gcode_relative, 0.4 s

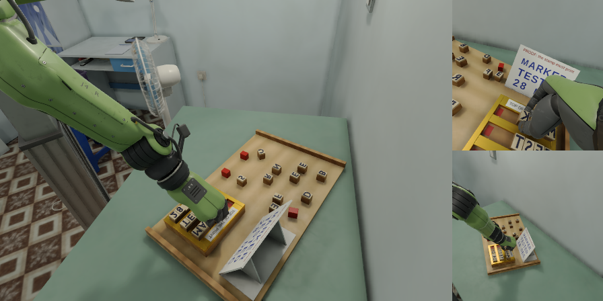R 181 -587 883, 18 19 -97, 32 -94 -12, 8, tips 15 30 124, 16 61 126, 7 45 63, -10 43 55. Base. Camera 46 -919 1361, 37 67 -64, 84 -54 -8

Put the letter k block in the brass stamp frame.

G91 G1 X-0.1 Y-3.0 Z-2.1 A-0.4 B-0.3 C0.1 S0.0
